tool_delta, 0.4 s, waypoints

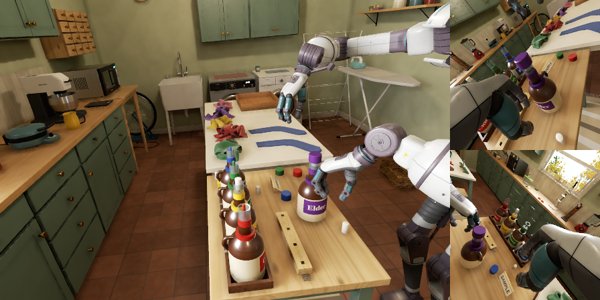R 247 346 1020, 0 100 0, -84 0 -55, 41, tips 22 27 153, 34 89 155, 9 88 154. L 320 522 722, 0 100 0, 82 0 -57, 34, tips 21 -30 154, 34 -85 155, 9 -86 154. Camera 664, -3 42 91, 100 8 0

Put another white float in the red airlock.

R500500500500500500500t500500500i500500500 L534544597500500484501t500500500i500500500m500500500
